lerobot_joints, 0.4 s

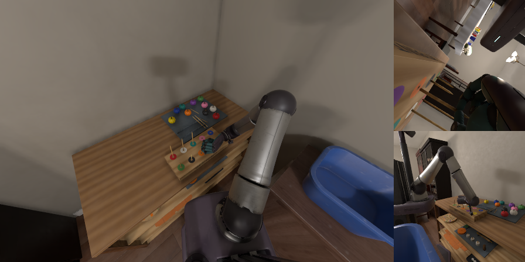R joints 33 56 14 99 41 92 120, 427 63 126, 30 94 -17, -96 29 -5, 0, tips 18 39 106, 19 54 108, 7 44 65, -10 43 57, -22 41 52. Torso joints 638. Base. Head -8 50. Camera 18 142 759, 63 -9 -77, -14 -99 0
{"j1.pos": 32.5, "j2.pos": 55.6, "j3.pos": 14.3, "j4.pos": 98.7, "j5.pos": 40.8, "j6.pos": 91.7, "j7.pos": 120.0, "grip.pos": 0, "thumb_x.pos": 18.3, "thumb_y.pos": 39.4, "thumb_z.pos": 106.4, "index_x.pos": 19.4, "index_y.pos": 53.6, "index_z.pos": 107.9, "middle_x.pos": 6.7, "middle_y.pos": 44.2, "middle_z.pos": 64.5, "ring_x.pos": -9.8, "ring_y.pos": 42.8, "ring_z.pos": 57.0, "little_x.pos": -22.0, "little_y.pos": 41.5, "little_z.pos": 52.1, "t1.pos": 637.7, "forward.pos": 0.0, "left.pos": 0.0, "turn_left.pos": 0.0, "pan.pos": -8.1, "tilt.pos": 50.2}

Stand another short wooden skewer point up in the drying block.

{"j1.pos": 32.5, "j2.pos": 56.2, "j3.pos": 14.1, "j4.pos": 98.5, "j5.pos": 40.6, "j6.pos": 91.5, "j7.pos": 119.7, "grip.pos": 0, "thumb_x.pos": 18.4, "thumb_y.pos": 41.6, "thumb_z.pos": 104.7, "index_x.pos": 20.0, "index_y.pos": 49.7, "index_z.pos": 105.4, "middle_x.pos": 6.7, "middle_y.pos": 44.2, "middle_z.pos": 64.4, "ring_x.pos": -9.9, "ring_y.pos": 43.0, "ring_z.pos": 56.9, "little_x.pos": -21.6, "little_y.pos": 41.6, "little_z.pos": 52.2, "t1.pos": 637.7, "forward.pos": -0.1, "left.pos": 0.0, "turn_left.pos": 0.0, "pan.pos": -8.1, "tilt.pos": 50.2}
